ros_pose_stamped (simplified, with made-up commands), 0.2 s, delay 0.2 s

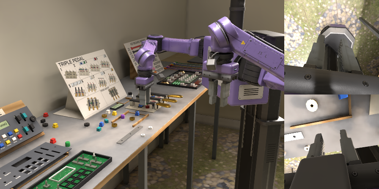R 425 -110 92, 0 -1 -100, -61 -79 1, 32. L 309 441 265, 0 0 -100, 61 -79 0, 27. Base. Camera 736 1379 597, -19 -94 -30, -98 20 0
right_pose: {position: {x: 0.4250, y: -0.1101, z: 0.0920}, orientation: {x: 0.947, y: -0.322, z: -0.001, w: 0.005}}
right_gripper: {position: 0.0324}
left_pose: {position: {x: 0.3086, y: 0.4412, z: 0.2645}, orientation: {x: 0.946, y: 0.324, z: -0.001, w: 0.001}}
left_gripper: {position: 0.0274}
base: {forward: 0.0000, left: 0.0000, turn_left: 0.000}

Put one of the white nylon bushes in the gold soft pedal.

right_pose: {position: {x: 0.4256, y: -0.0026, z: 0.0807}, orientation: {x: 0.947, y: -0.322, z: 0.000, w: 0.000}}
left_pose: {position: {x: 0.3085, y: 0.4412, z: 0.2645}, orientation: {x: 0.946, y: 0.324, z: -0.001, w: 0.002}}
